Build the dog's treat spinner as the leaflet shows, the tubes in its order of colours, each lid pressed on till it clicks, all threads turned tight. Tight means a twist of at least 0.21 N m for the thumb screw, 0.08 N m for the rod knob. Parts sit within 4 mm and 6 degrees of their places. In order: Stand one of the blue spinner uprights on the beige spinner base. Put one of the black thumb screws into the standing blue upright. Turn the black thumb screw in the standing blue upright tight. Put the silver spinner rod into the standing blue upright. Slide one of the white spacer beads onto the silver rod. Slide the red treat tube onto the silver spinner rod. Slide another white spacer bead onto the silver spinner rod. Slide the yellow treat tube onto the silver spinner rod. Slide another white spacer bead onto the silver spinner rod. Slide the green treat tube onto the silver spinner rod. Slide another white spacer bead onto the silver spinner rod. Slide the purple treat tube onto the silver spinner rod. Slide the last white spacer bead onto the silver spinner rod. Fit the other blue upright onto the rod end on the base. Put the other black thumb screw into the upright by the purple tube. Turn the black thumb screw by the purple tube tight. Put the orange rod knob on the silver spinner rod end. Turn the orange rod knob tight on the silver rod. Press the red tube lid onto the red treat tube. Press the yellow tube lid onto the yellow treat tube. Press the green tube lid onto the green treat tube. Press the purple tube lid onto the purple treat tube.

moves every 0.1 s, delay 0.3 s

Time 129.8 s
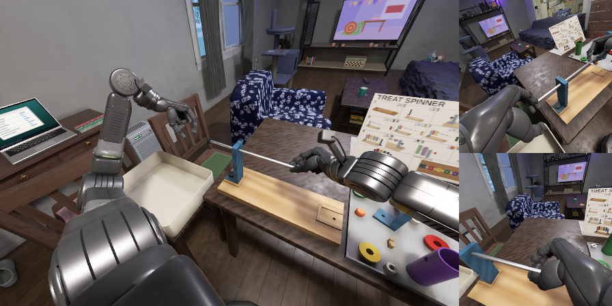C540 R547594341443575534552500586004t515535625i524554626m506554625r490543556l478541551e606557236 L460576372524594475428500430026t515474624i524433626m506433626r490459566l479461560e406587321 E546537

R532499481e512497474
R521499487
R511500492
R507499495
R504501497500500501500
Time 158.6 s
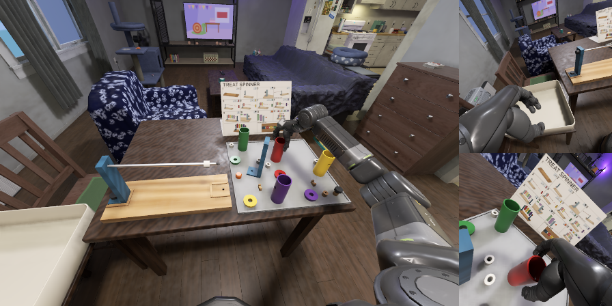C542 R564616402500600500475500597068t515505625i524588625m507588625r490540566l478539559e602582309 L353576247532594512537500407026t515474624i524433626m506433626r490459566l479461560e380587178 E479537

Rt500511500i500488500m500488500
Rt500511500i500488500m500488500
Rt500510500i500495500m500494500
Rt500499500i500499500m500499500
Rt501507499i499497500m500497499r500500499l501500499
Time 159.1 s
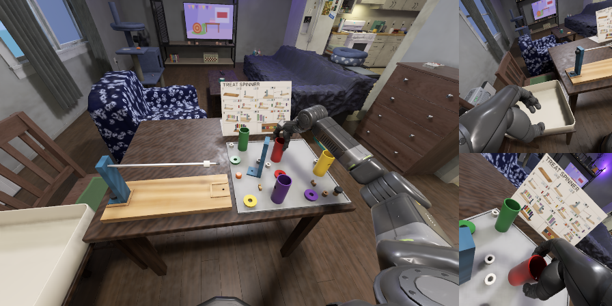C542 R564617402500600500475500597050t515513625i524578625m507578626r490540566l478539559e602583308 L353576247532594512537500407026t515474624i524433626m506433626r490459566l479461560e380587178 E479537

Rt501515498i499492499m499492498r500500497l501500497
Rt501520496i499490498m499490497
Rr500500497l501500497
Rt501521496i499488498m500488497r500500497l501500498
Rr500500497l500500498
Rm500489497r500500497l500500498
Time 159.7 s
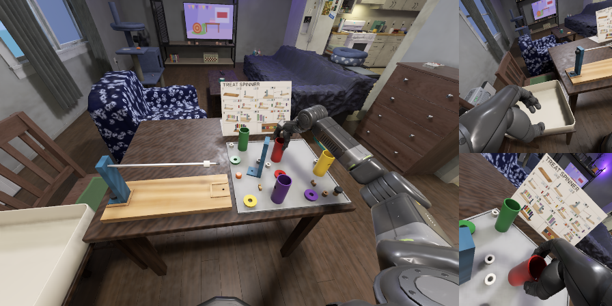C542 R564617402500600500475500597045t515515625i524576626m506576625r490540564l479539557e602583308 L353576247532594512537500407026t515474624i524433626m506433626r490459566l479461560e380587178 E479537

Rr500500497l500500498
R500492500
R500479500r500501498l500501498
R500463501500499500500
R499451501500498500500
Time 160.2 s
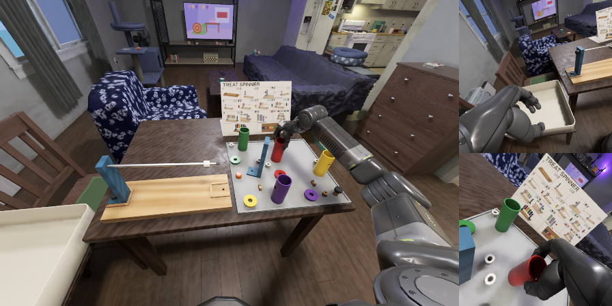C542 R564617402500600500475500597045t515515624i524575625m506575625r491540559l479539554e602583308 L353576247532594512537500407026t515474624i524433626m506433626r490459566l479461560e380587178 E479537

R493446503500497501500r499501499l500501499
R483446507500496501500
R471453512499495501500
R461462516500495501500r500501499l500501500
R454471518500496501500
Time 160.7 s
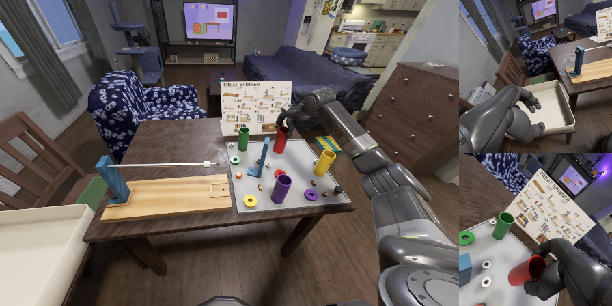C542 R563599402500600500473500596045t515515624i524575625m506575625r490541557l479540552e601577312 L353576247532594512537500407026t515474624i524433626m506433626r490459566l479461560e380587178 E479537

R451476518500496500500
R450482510500495501500
R450488496500494501500
R457498479500494502500
R467505463501494502500
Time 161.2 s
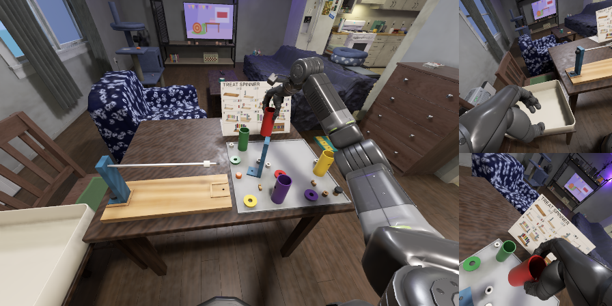C542 R544581410498600499466500594045t515515624i524575625m506575625r490542556l478542551e583568325 L353576247532594512537500407026t515474624i524433626m506433626r490459566l479461560e380587178 E479537

R478513452500495502500e523523488
R484515447500496501500
R487517446499496501500
R487517445499495501500
R487518445499495502500
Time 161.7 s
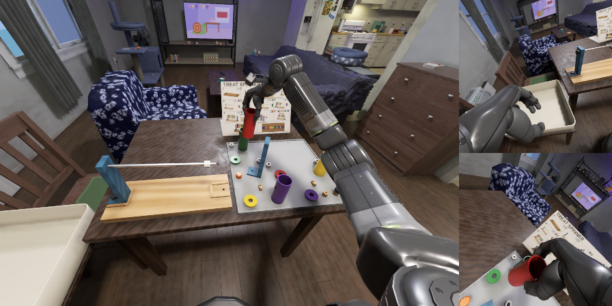C542 R525581399496600500457499590045t515515624i524575625m506575625r490542556l478542551e580573325 L353576247532594512537500407026t515474624i524433626m506433626r490459566l479461560e380586178 E479537

R487518446499495501500
R486517447499496501500
R485516447499496501500
R482514454499496501500
R479510466499497501500
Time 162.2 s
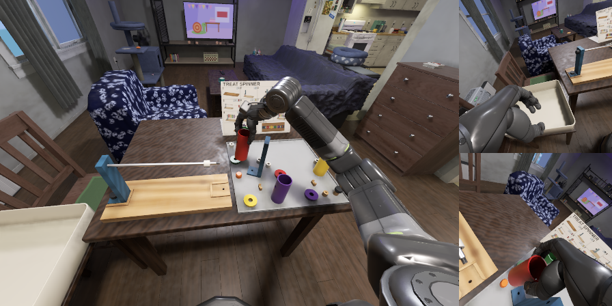C542 R517589372495600499450498587045t515515624i524575625m506575625r490542556l478542551e590582317 L353575247532594512537500407026t515474624i524433626m506433626r490459566l479461560e380586178 E479537

R482505481
R490501492
hold
R501499501
hold
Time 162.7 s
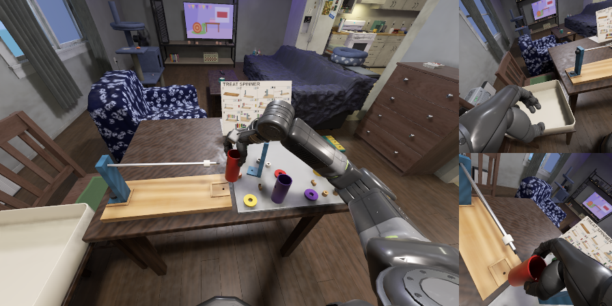C542 R508595353493600499446498584045t515515624i524575625m506575625r490542556l478542551e590587315 L353575247532594513537500407026t515474624i524433626m506433626r490459566l479461560e380586178 E479537

hold
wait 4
R502500500
hold
hold
hold
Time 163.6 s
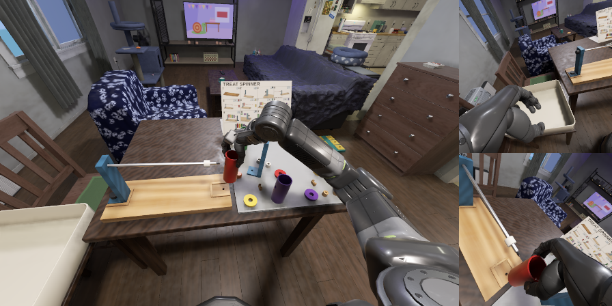C542 R507595353493600498446498584045t515515624i524575625m506575625r490542556l478542551e590587315 L353575247532594513537500407026t515474624i524433626m506433626r490459566l479461560e380586178 E479537

R499499500499502500500
R496498500499503500500
R492498499499504501500
R489498498500504501500
R488498498500503500500
R487498498
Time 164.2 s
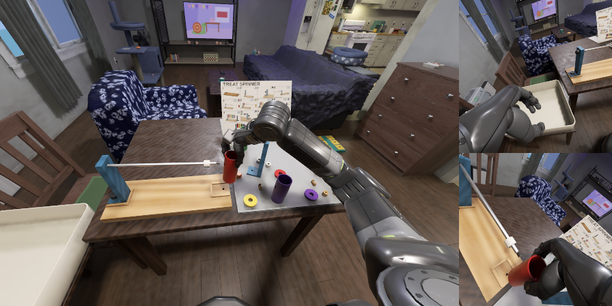C542 R506595352493600497448499585045t515515624i524575625m506575625r490542556l478542551e589587316 L353575247532594513537500407026t515474624i524433626m506433626r490459566l479461560e380586178 E479537

R485498499
R482499498
R481498497
R479497497
R478498497
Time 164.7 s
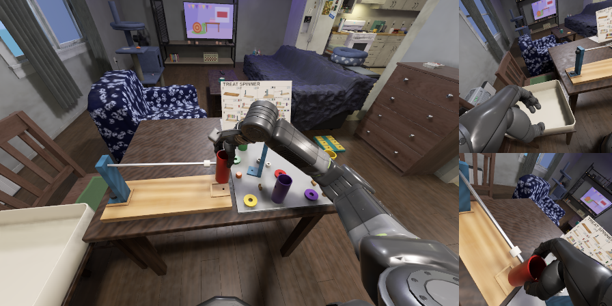C542 R499595351493600497451499587045t515515624i524575625m506575625r490542556l478542551e582588319 L353575247532594512537500407026t515474624i524433626m506433626r490459566l479461560e380586178 E479537

R475498497
R465497495
R455496494
R448496493
R448496493
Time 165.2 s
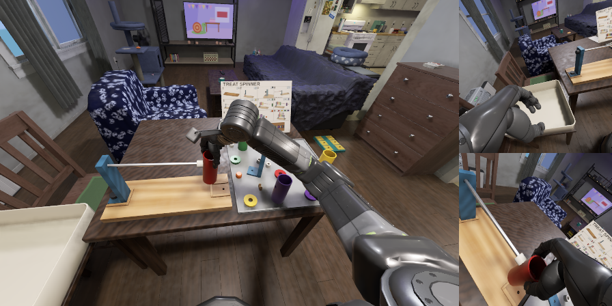C542 R487594350493600497451499587045t515515624i524575625m506575625r490542556l478542551e571588323 L354575247532594512537500407026t515474624i524433626m506433626r490459566l479461560e380586178 E479537

R449496493e453490503
R450496493500500501500e454488500
R449496493e457482500
R448496493e458478499
R448496493e457479496
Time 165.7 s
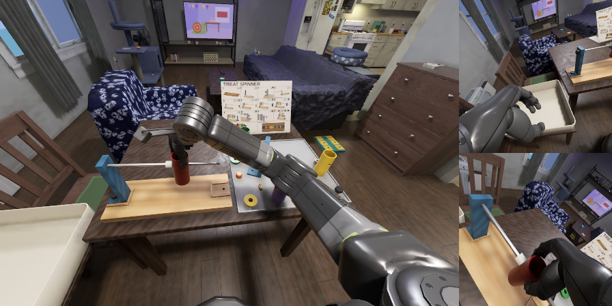C542 R462592347493600497451499587045t515515624i524575625m506575625r490542556l478542551e548585326 L354575247532594512537500407026t515474624i524433626m506433626r490459566l479461560e380586178 E479537

R448496493e454483491
R449496493e455483488
R453497493e461476489
R467497495e475477493
R482498497e486484497
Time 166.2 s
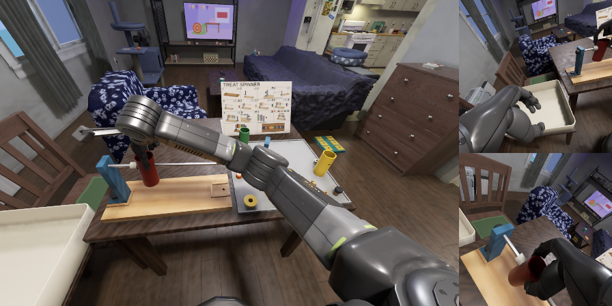C542 R435591344493600497451499587045t515515624i524575625m506575625r490542556l478542551e526576325 L354576247532594512537500407026t515474624i524433626m506433626r490459566l479461560e380586178 E479537

hold
R500499500
hold
hold
hold
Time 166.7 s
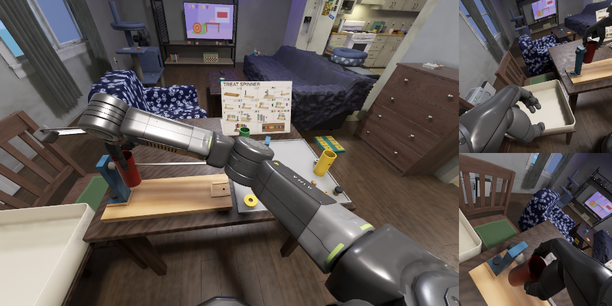C542 R423590342493600497451499587045t514515624i524575625m506575625r490542556l478542551e515568322 L354576247532594512537500407026t515474624i524433626m506433626r490459566l479461560e380586178 E479537

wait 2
Rt500511499i499494499m500495499
Rt499500500i500499500m500499500
Rt500499500i500501500m500501500
Rt500499500i500502500m500502500
Rt500499500i500503500m500502500
Rt500498500i500503500m500503500
Rt501494500i500507500m500507500r500499504l501498502
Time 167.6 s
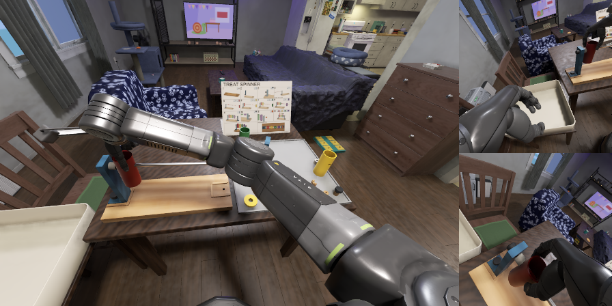C542 R423590342492600497451499587048t514513624i524576626m506576625r490542556l478542551e515568322 L354576247532594512537500407026t515474624i524433626m506433626r490459566l479461560e380586178 E479537

Rt501496500l501498503
Rt501499500r500497504l500498506
Rr500499505
Rl500499503
Rr500501503l501500502
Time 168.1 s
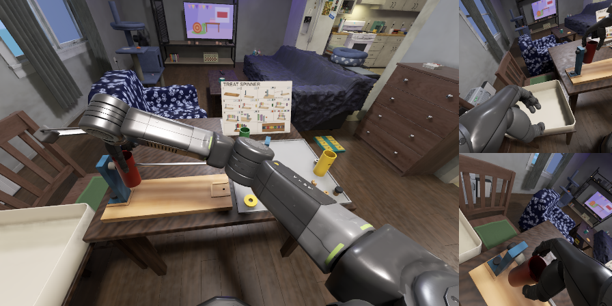C542 R423590342492600497451499587060t515508624i524584626m506583625r490541560l479540554e515568322 L354576247532594512537500407026t515474624i524433626m506433626r490459566l479461560e380586178 E479537

Rr500500502l501500502
Rr500500502
hold
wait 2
R501499499
R501498499
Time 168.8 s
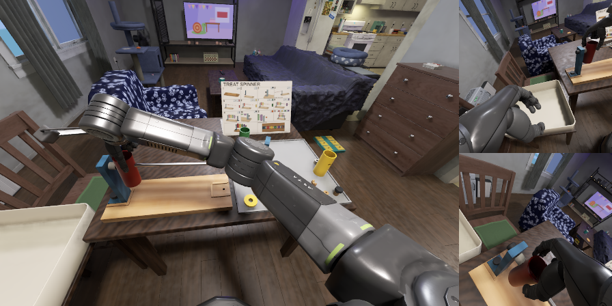C542 R423590342492600497451499587060t515509624i524584626m506584625r490540566l479539559e515568322 L354576247532594512537500407026t515474624i524433626m506433626r490459566l479461560e380586178 E479537

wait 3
R504487500t500503500i500498500m500497500e501485503
R510474502500501500500t500508500i500492500m500491500e508469508
R526468509500502500500t500502500i500499500m500499500e521466514
R542472515500504499500t500508499i500496499m500497499r500500499l500500499e532478516
R553476519500505499500t500503500i500496500m500496500r500501500l500500501e539489516
R554480519500505499500t500504500m500495500e540494513
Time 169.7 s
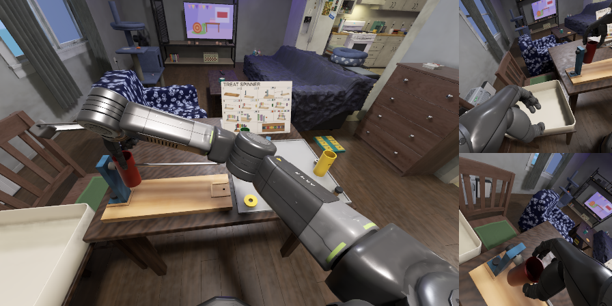C542 R425586342492600497451499587054t515512624i524581626m506580626r490540566l479539559e517562323 L354576247532594512537500407026t515474624i524433626m506433626r490459566l479461560e381586178 E479537

R555482520500504499500t500503500i500495500m500496500r500500501l500500501
R555482519500504499500t500506499m500498499r500500499l500500499
R555482519499504499500t500501500i500498500m500499500r500499500l500500499
R555482519499505498500t500503500i500498500m500498500
R555483520500505498500t500510498i499494499m500494499r500500498l501500498
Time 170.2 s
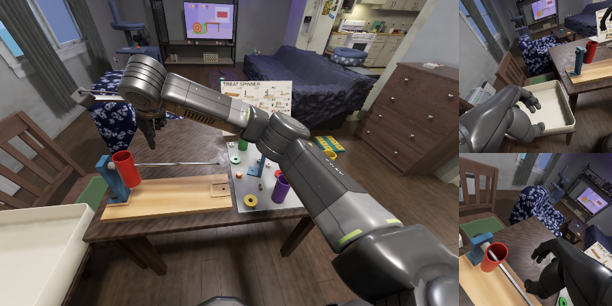C542 R448574351493600498458499591042t515518624i524575625m506575625r490541566l479539560e536556330 L354575247532594512537500407026t515474624i524433626m506433626r490459566l479461560e380586178 E479537

R555483520500505499500t500499500i500501500m501500500r500501500l500500501e540493500
R556487520500505499500m500502501r500500501l500500501e542494498
R556491520500505499500i501503501m500503501
R556497519500504498500
R557501520500504498500
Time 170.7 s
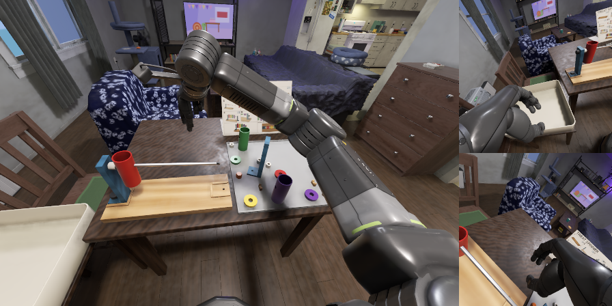C542 R475566360495600498465500594028t515526623i523570625m506570624r490540565l479539558e556554332 L354576247532594512537500407026t515474624i524433626m506433626r490459566l479461560e380586178 E479537

R557506520500505499500
R556509520500505499500
R556512520500505499500e539506485
R556512520500504499500e538504483
R556512519500505499500e536504482
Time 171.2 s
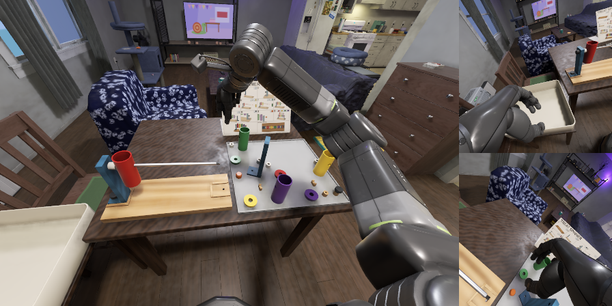C542 R502565370497600499473500596038t515520624i524573626m506573625r490540566l478539560e577556328 L354576247532594512537500407026t515474624i524433626m506433626r490459566l479461560e380586178 E479537

R556512520500505499500e532506482
R555514520500505499500e528510482
R554517519501504499500e527508481
R548527517501504499500
R540537514500504499500
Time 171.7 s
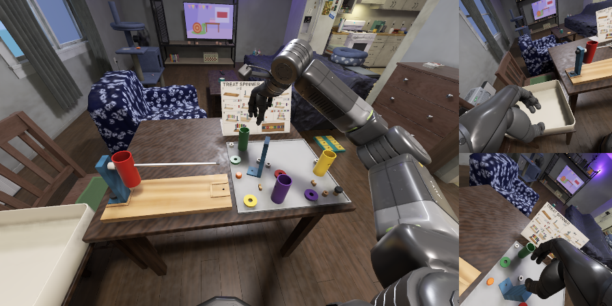C542 R529571380498600499481501598038t515520624i524573626m506573625r490540566l478539560e595559320 L353576247533594512537500407026t515474624i524433626m506433626r490459566l479461560e380586178 E479537

R527548509
R516555506
R507558502
R502559500
R500560499
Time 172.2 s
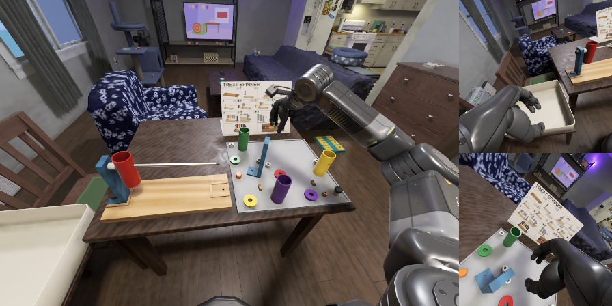C542 R550587388500600499487501599038t515520624i524573626m506573625r490540566l478539560e606564311 L353576247532594513537500407026t515474624i524433626m506433626r490459566l479461560e380586178 E479537

R500558500e502514494
R500551500e500510497
R500538500
R500522500
R500509500
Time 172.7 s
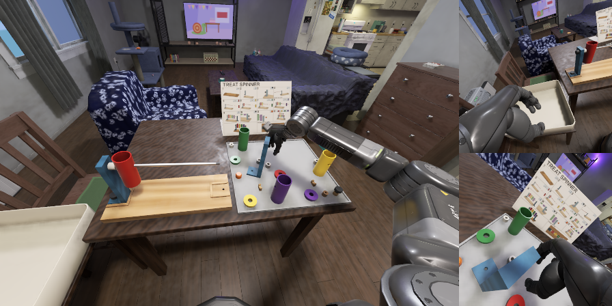C542 R552616388500600499487501599038t515520624i524573626m506573625r490540566l478539560e609572306 L353576247532594513537500407026t515474624i524433626m506433626r490459566l479461560e380587178 E479537

hold
hold
hold
R501499500
hold
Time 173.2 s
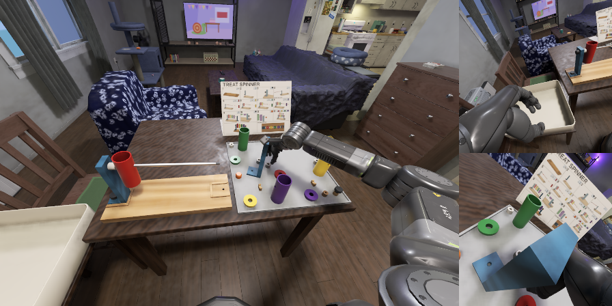C542 R552627388500600499487501599038t515520624i524573626m506573625r490540566l478539560e609574306 L353576247532594512537500407026t515474624i524433626m506433626r490459566l479461560e380586178 E479537

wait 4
R499500501
hold
hold
hold
R500515500501501500500
R500528501
R500532500
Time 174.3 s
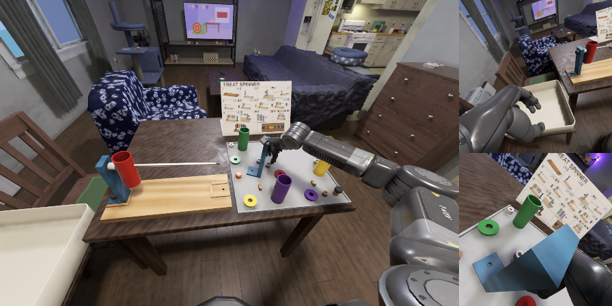C542 R552627388500600499487501599038t515520624i524573626m506573625r490540566l478539560e609574306 L353576247532594512537500407026t515474624i524433626m506433626r490459566l479461560e380586178 E479537

R500521501
R500511500
hold
hold
Rt500502501i500496500m500497500
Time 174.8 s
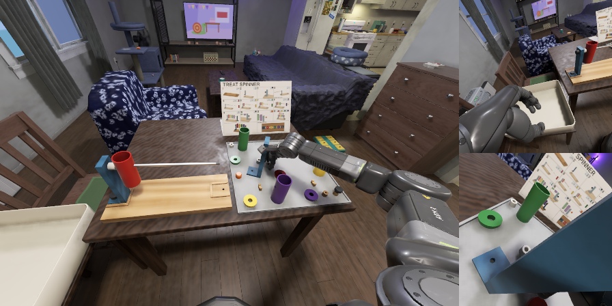C542 R552638388500600500488500599038t515520624i524573626m506573625r490540566l478539560e607578306 L353576247532594512537500407026t515474624i524433626m506433626r490459566l479461560e380586178 E479537

Rt500508501i500490500m500491500
Rt500512500i500487500m500488500
Rt500513500i500493500m500489500
Rt500505500i499494500m500494500
Rt500503499i499497499m500498499
Rt500508497i499494498m500496497r500501498l501500498
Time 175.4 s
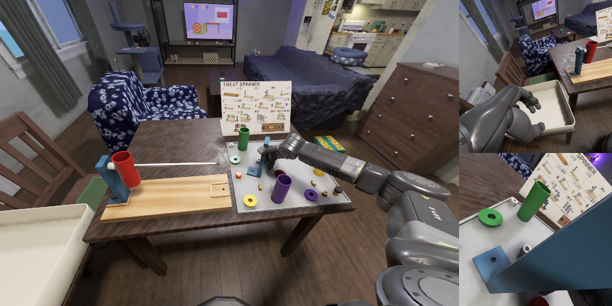C542 R552638388500600500488500599023t515527625i524564626m506565626r490540566l478539560e607578306 L353576247532594512537500407026t515474624i524433626m506433626r490459566l479461560e380586178 E479537

Rt501515495i499493497m500494496r500500497
Rt501513496i499495498m500495497r500500497l501500497
Rt501510497i499496499m500496498r500500497
Rr500500497l501500497
Rr500500497
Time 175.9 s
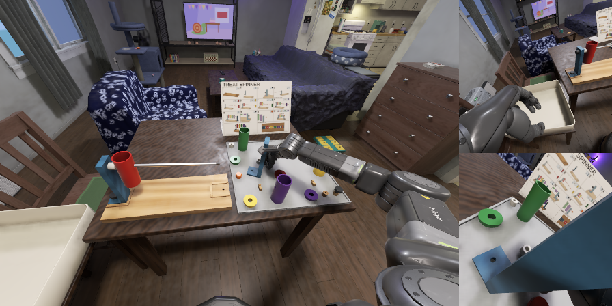C542 R552638388500600500488500599017t515529625i524560625m506562625r490540565l479539558e607578306 L353576247532594512537500407026t515474624i524433626m506433626r490459566l479461560e380586178 E479537

Rr500500497l500500498
Ri499495498r500500497l500500498
R500493500500501501500
R501480501499501503500r499501498l500501498
R502463501497502506500
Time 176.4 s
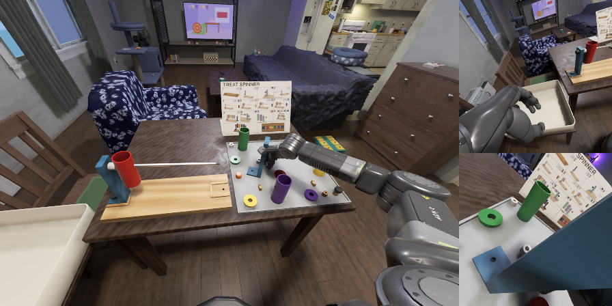C542 R552638388500600500488500599017t515530624i524561626m507563625r491540560l479539554e607578306 L353576247532594512537500407026t515474624i524433626m506433626r490459566l479461560e380586178 E479537

R502451501496502509500
R502443500495503510500r500501499l500501499
R502441500495503510500
R501441501495503511500
R499442503495503511500r500502499l500501499
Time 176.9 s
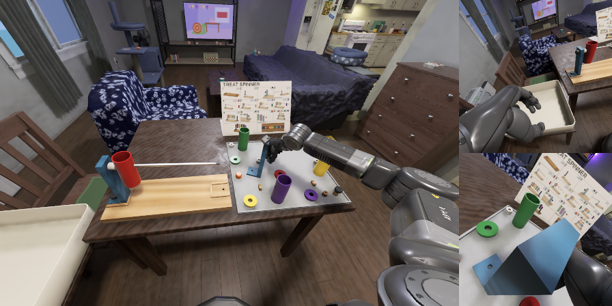C542 R552626389493600497490502599017t515530624i524561625m507563625r490541557l479540552e609574305 L353576247532594512537500407026t515474624i524433626m506433626r490459566l479461560e380586178 E479537

R495444507494503512500e492487511
R489446512493504514500e485488517
R482451518493505515500
R474457523493505516500
R469463527492505516500
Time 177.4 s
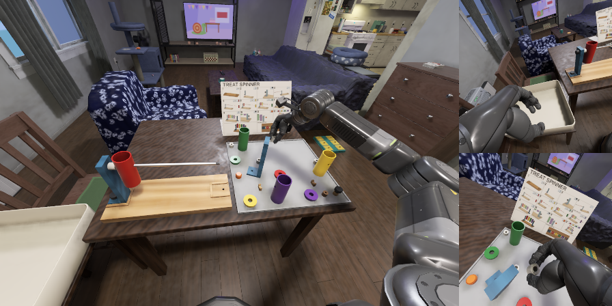C542 R550597389474596490494509599017t515530624i524561625m507563625r490543556l478542551e609567308 L353576247532594513537500407026t515474624i524433626m506433626r490459566l479461560e380587178 E479537

R466467528492505517500
R467473523492505517500
R470480513493505517500
R475486499493506518500t501511497m499494498
R480493484493506518500t501509498i499496499m499495499
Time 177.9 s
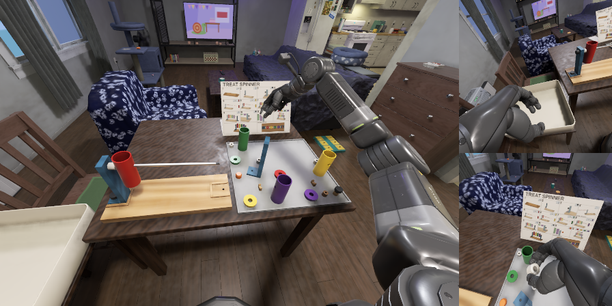C542 R537576400448583481499521598017t515530624i524561625m507563625r490543556l478542551e594563320 L353576247532594512537500407026t515474624i524433626m506433626r490459566l479461560e380586178 E479537

R485501469492505518500
R489508457492505518500t501510497m500495498e537523474
R491513449492505517500t501511497i499494499e544521466
R492515444492505517500t501513496i499493498m500494497e546516461
R492516442492504518500m500493497e545511457
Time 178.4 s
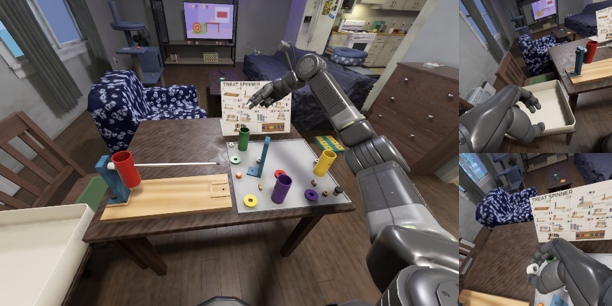C542 R524569398424561478499533594017t515530624i524561625m506563625r490543556l478542551e591567321 L353576247532594512537500407026t515474624i524433626m506433626r490459566l479461560e380586178 E479537

R492516443492504518500e542500457
R492519446492504518500
R492524451491505518500
R494532460491505518500
R495541471492504518500
